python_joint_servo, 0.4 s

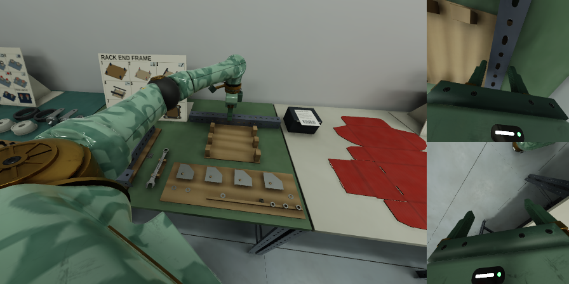R joints 41 121 -22 122 148 -99 47, 342 -457 207, 0 -1 -100, 0 100 -1, 110. L joints 94 39 -75 52 115 -112 -5, 652 379 52, 0 0 -100, 81 58 0, 48. Torso joints 220. Base. Head 42 46. Camera 179 54 449, 51 47 -72, 67 -74 0
right.servo_j([0.709, 2.118, -0.388, 2.130, 2.580, -1.729, 0.822])
right.gripper.move(0.110)
left.servo_j([1.639, 0.672, -1.314, 0.914, 2.013, -1.963, -0.087])
left.gripper.move(0.048)
torso.move(0.220)
base.move(0.000, 0.000, 0.000)
head.move(0.739, 0.800)

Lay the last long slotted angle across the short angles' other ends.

left.servo_j([1.616, 0.669, -1.310, 0.908, 1.990, -1.932, -0.105])
head.move(0.737, 0.799)
